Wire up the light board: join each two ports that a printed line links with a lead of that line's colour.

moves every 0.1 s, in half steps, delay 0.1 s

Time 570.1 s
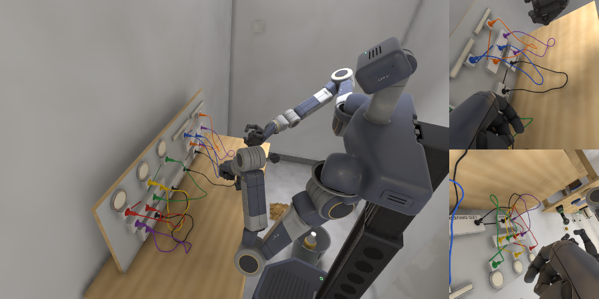C536 R521643480402484506486554417011t517528607i518565607m506543575r490540566l479539560e637598526 L509655413495600498532500405011t517471606i518434608m507457574r490459566l478460559e521671353

hold
hold
hold
hold
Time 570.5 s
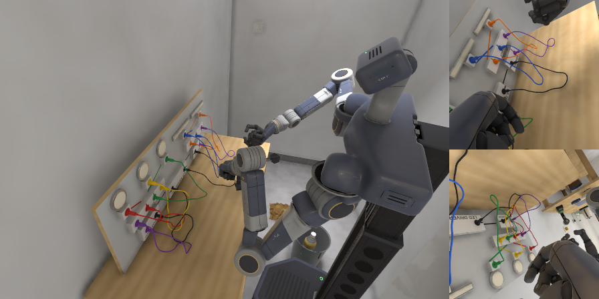C536 R521643480402484506486554417011t517528607i518565607m506543575r490540566l479539560e637598526 L509655413495600498532500405011t517471606i518434608m507457574r490459566l478460559e521671353

done
